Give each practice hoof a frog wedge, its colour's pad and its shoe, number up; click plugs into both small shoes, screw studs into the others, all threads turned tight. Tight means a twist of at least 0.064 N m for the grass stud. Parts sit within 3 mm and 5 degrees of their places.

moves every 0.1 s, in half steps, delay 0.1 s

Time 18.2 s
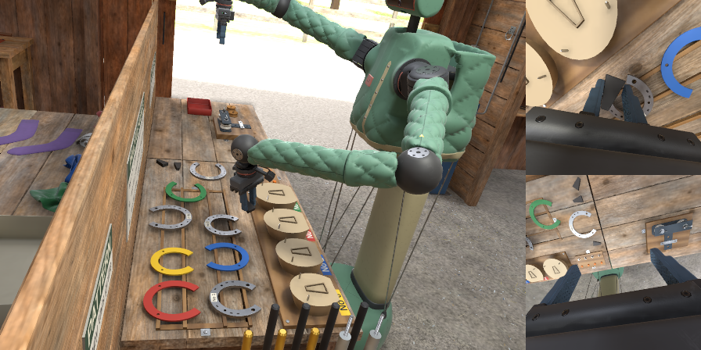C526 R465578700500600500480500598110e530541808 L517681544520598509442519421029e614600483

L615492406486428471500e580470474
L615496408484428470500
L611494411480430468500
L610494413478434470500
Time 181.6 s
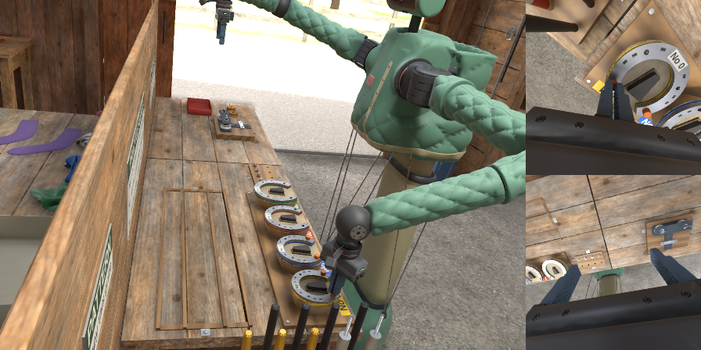C526 R465578700500600500480500598110e529541808 L574685460500600500435500576005e688577477

hold
L501496503
L502488501500500500521
hold
L503490503
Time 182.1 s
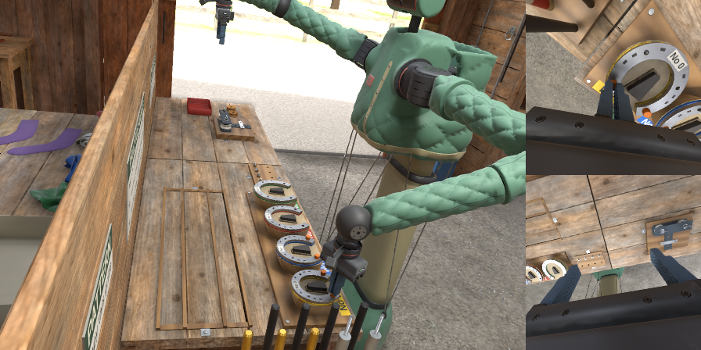C526 R465578700500600500480500598110e529541808 L574685460500600500435500576009e688577477

hold
L502496505
L503506503
L503516503
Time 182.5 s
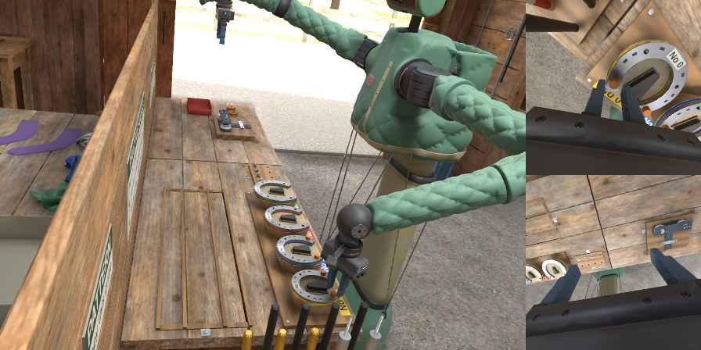C526 R465578700500600500480500598110e530541808 L574684460500600500435500576026e689576477

L501516503
L501508503
L503502503
hold
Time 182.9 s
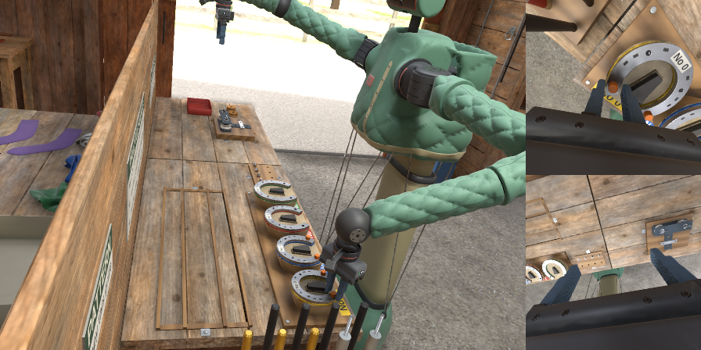C526 R465578700500600500480500598110e530541808 L574688460500600500435500576026e687577477

hold
L502496501499500502474
L502496501
hold
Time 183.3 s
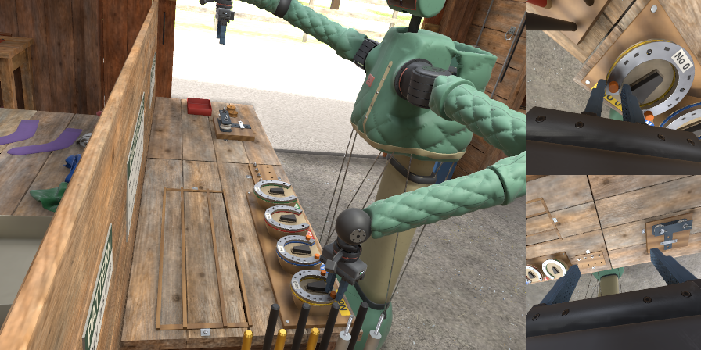C526 R465578700500600500480500598110e530541808 L574688460500600500435500576026e688577477

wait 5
L501498503
hold
L501496503
L501494503
L501492503
hold
hold
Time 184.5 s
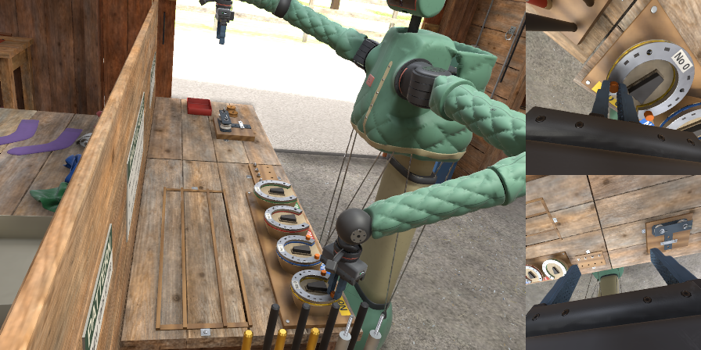C526 R465578700500600500480500598110e530541808 L574688460500600500435500576014e688577477

hold
L501492503
L501490503
L501490503500500500500
hold
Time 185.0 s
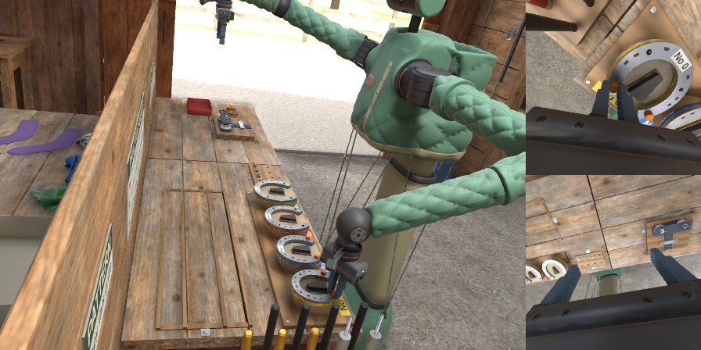C526 R465578700500600500480500598110e530541808 L574687460500600500435500576014e688576477

hold
hold
L501500503
L501504503500500500513
hold
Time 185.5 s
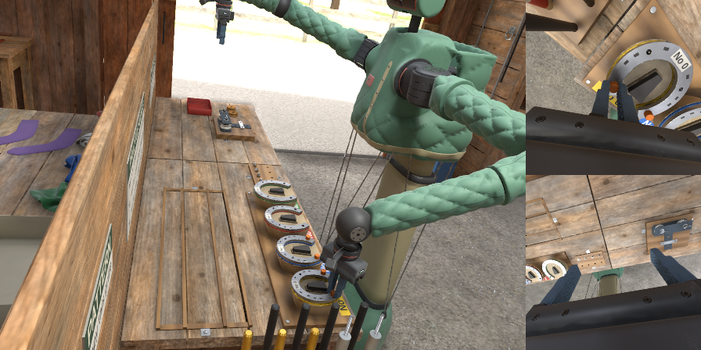C526 R465578700500600500480500598110e530541808 L574687460500600500435500576014e688576477

hold
hold
L503492503
L501472509499498502500
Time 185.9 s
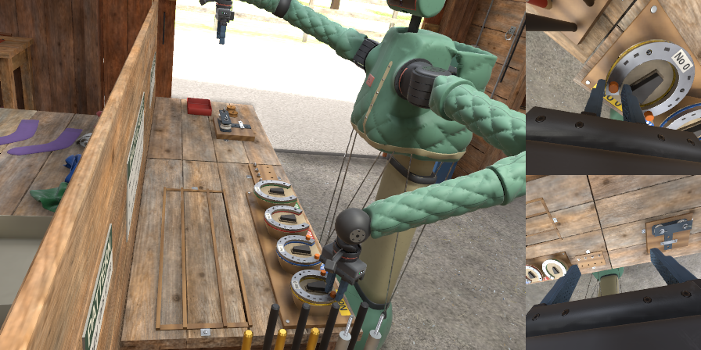C526 R465578700500600500480500598110e530541808 L574688460500600500435500576027e687577477

L497450523499494502506
L486452561500484500500
L474470602500476500500e474506496
L467486625500470500500e460508493
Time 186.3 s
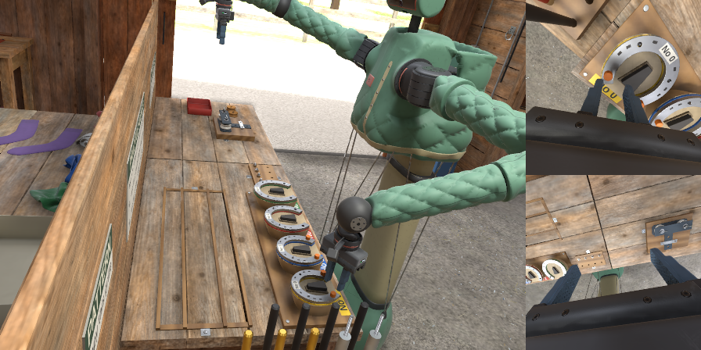C526 R465578700500600500480500598110e530541808 L573681465500600500431500572033e690576477

L467494631500468500500
L468496629501468498500
L468498627502468501500
L468496629502466501500
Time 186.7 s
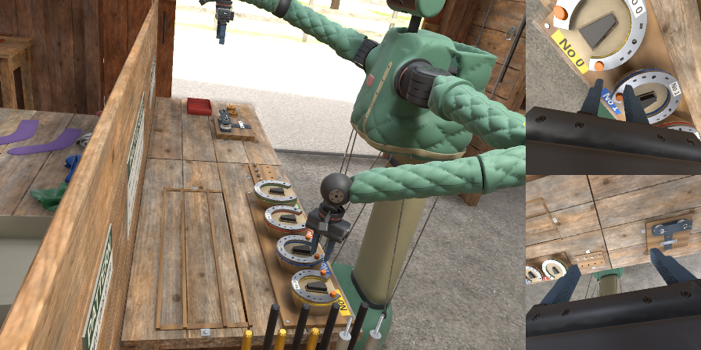C526 R464578700500600500480500598110e530542808 L566679492500600499417501555033e682577476

L469496632502466501500
L468496634500466500500e400504490
L466498633500466500500e388504494
L467498631500468500500e385502497
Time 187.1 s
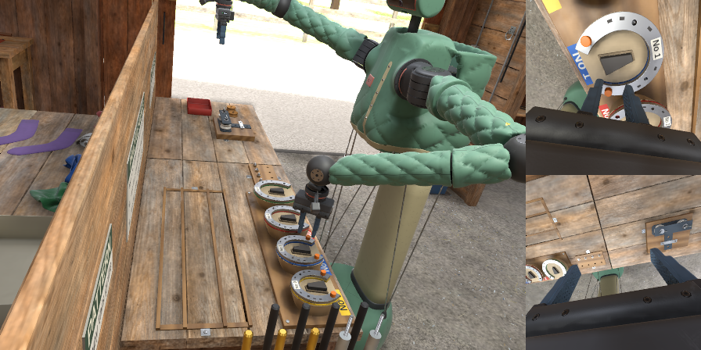C526 R465578700500600500480500598110e530541808 L559679515500600500407500536033e668578474

L468500627502468501500e382510504
L468498629502466501500e373508509
L469502632500466500500
L468502629500468500500
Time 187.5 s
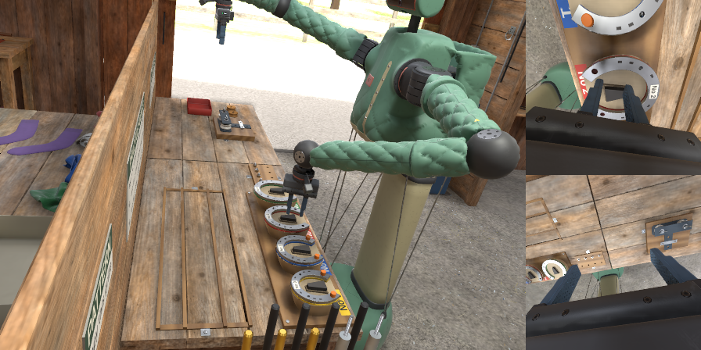C526 R465578700500600500480500598110e530541808 L551680546500600500400500510033e645579474

L469502630502468501500
L468502627502468501500e361522541
L469502632500466500500e356522548
L468500629499466502500e361526556
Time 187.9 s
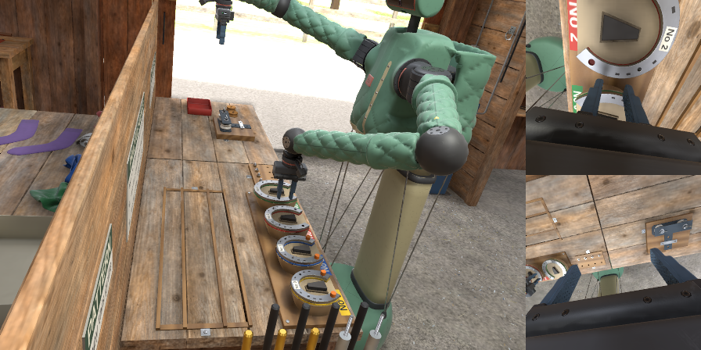C526 R465578700500600500480500598110e530541808 L544681573500600500401500486033e618583480

L467502631500466500500e364534564
L468502629500468500500e366534576
L468504627500468500500e375536579
L469512630501468503500e381540588
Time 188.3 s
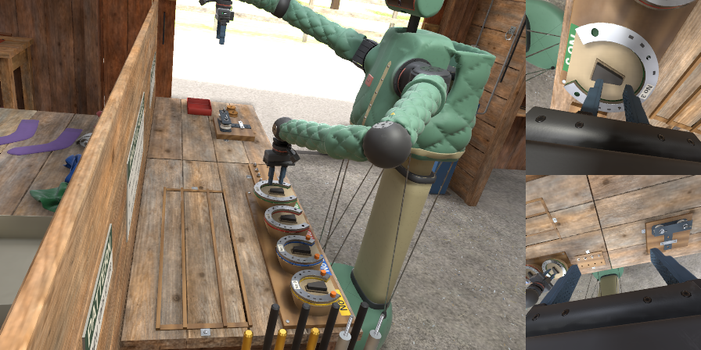C526 R464579700500600500480500598110e530541808 L537682600501600499407500463033e590589493

L471524626502468501500e391552594
L470538617502470501500e404554593
L474550602502472501500
L482552577501480503500
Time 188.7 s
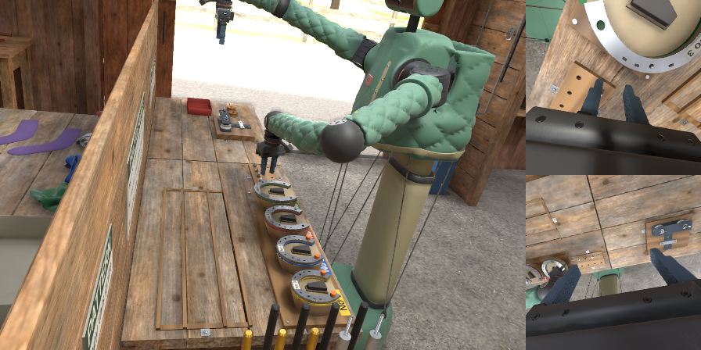C526 R464579701500600500480500598110e530541808 L530687626501600500418500443033e568598511

L490542546499488502500
L497522518
L501506503502498501500
hold
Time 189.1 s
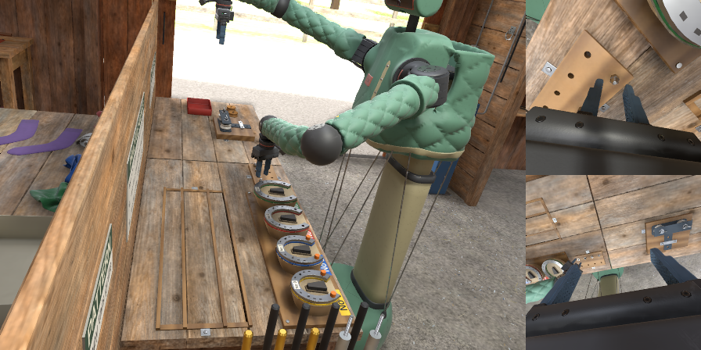C526 R464579701500600500480500598110e530541808 L527696638500600499424500435033e560606522

hold
hold
hold
L503498497
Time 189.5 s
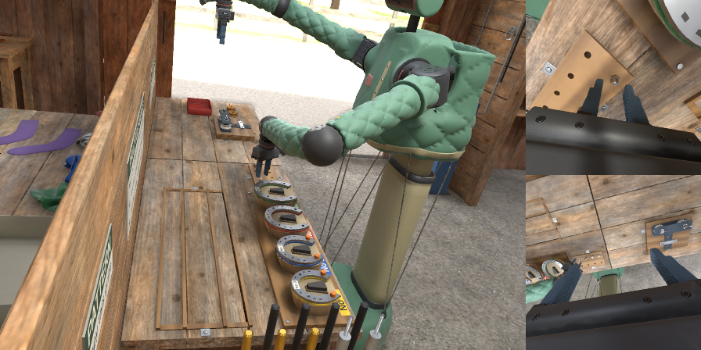C526 R465578701500600500480500598110e530541808 L527696638500600500425500434033e560607521

L504498495
hold
hold
hold
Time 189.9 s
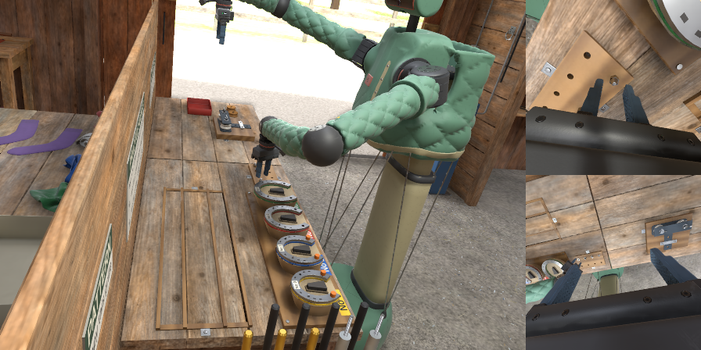C526 R464579701500600500480500598110e530541808 L527696638500600500425500434033e560607521

hold
L501512498
L499526497500498500500
L499532497
